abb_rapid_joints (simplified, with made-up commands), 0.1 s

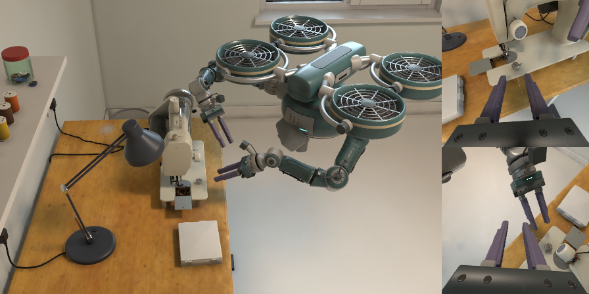R joints 88 74 -76 104 -54 77 -55, 324 -181 194, 5 67 -74, 100 -8 0, 28. L joints 52 11 -63 94 -135 49 7, 407 -141 108, 40 -75 -52, -88 -47 0, 36. Torso joints 446. Camera 1572 931 1396, -60 -54 -59, -68 74 0
T_ROB_R: MoveAbsJ [87.7,73.5,-76.2,104.1,-53.5,76.5,-55.2], v10, fine, tool0;
T_ROB_R: g_MoveTo 27.7;
T_ROB_L: MoveAbsJ [51.5,11.1,-62.6,94.2,-134.6,49.0,6.8], v10, fine, tool0;
T_ROB_L: g_MoveTo 35.9;
Set_torso [445.6];

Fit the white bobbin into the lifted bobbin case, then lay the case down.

T_ROB_R: MoveAbsJ [87.8,73.6,-76.2,104.1,-53.6,76.6,-55.2], v10, fine, tool0;
T_ROB_L: MoveAbsJ [51.5,12.6,-62.1,96.8,-134.1,50.2,7.4], v150, fine, tool0;
